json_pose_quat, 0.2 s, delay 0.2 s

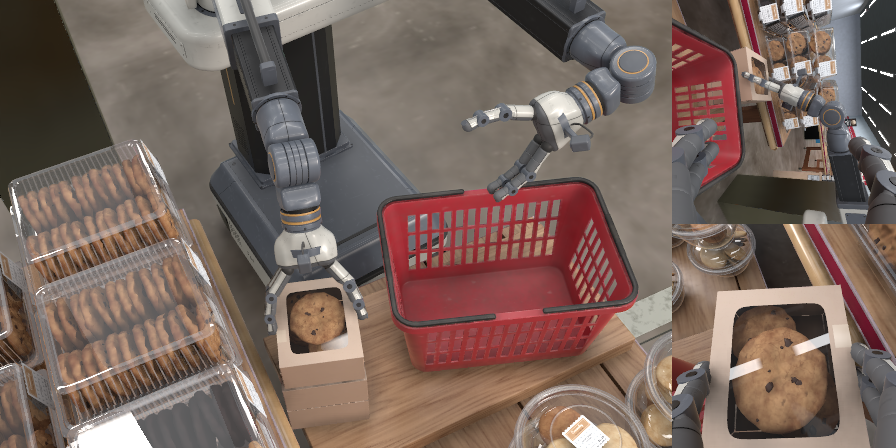R 693 -360 246, 48 -22 -85, -40 -91 1, 120, tips 0 -72 146, 12 65 147, -12 66 147. L 691 -47 410, -15 -94 -29, -28 -24 93, 120, tips 0 69 146, 12 -68 147, -12 -68 147. Camera 1309 -607 1256, -58 28 -77, 51 86 -7
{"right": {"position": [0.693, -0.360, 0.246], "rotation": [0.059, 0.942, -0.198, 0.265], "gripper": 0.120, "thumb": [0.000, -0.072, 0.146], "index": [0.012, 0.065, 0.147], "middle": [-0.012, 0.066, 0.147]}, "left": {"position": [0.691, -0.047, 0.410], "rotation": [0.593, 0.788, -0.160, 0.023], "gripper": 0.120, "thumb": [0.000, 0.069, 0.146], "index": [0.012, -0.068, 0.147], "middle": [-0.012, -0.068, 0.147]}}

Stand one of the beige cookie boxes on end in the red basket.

{"right": {"position": [0.687, -0.356, 0.308], "rotation": [0.057, 0.942, -0.194, 0.268], "gripper": 0.105, "thumb": [0.000, -0.049, 0.152], "index": [0.012, 0.047, 0.149], "middle": [-0.012, 0.048, 0.149]}, "left": {"position": [0.692, -0.047, 0.409], "gripper": 0.115, "thumb": [0.000, 0.067, 0.145], "index": [0.012, -0.065, 0.147], "middle": [-0.012, -0.065, 0.147]}}
